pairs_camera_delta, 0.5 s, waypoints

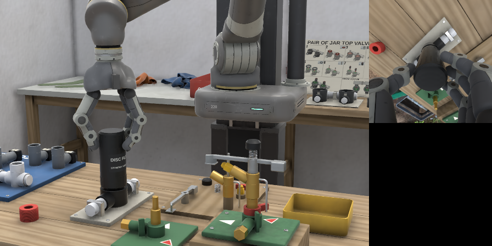R -162 36 1264, 1 98 21, 94 -8 34, 57, tips 0 -41 176, 30 26 178, 0 39 178, -30 26 178. Camera 456, -1 -98 -21

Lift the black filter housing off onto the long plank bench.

position x=+0 y=+1 z=+0 rotation rx=-0.3 ry=-29.6 rz=-6.2 grip=-2 thumb thumb_x=+0 thumb_y=+5 thumb_z=-1 index index_x=+0 index_y=-4 index_z=+0 middle middle_x=+0 middle_y=-3 middle_z=-1 ring ring_x=+0 ring_y=-4 ring_z=+0
